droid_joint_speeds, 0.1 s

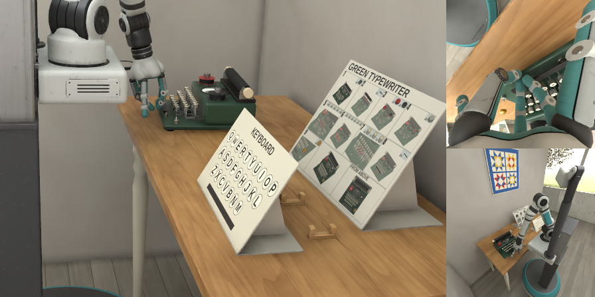R joints -56 17 145 -51 17 110, 294 247 47, 26 -2 -97, 96 -7 26, 6, tips 0 -10 147, 113 -37 129, 7 8 147, -7 9 147, -113 -37 129. Torso joints 669. Base. Camera -42 -1616 580, 27 91 -33, 96 -26 7

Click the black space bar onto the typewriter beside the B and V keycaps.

[0.00, 0.00, 0.00, 0.00, 0.00, 0.00, 0.98, 0.000, 0.000, 0.000, 0.000, 0.000, 0.000, 0.000, 0.000, 0.000, 0.000, 0.000, 0.000, 0.000, 0.000, 0.000, 0.000, 0.000, 0.000, 0.00]
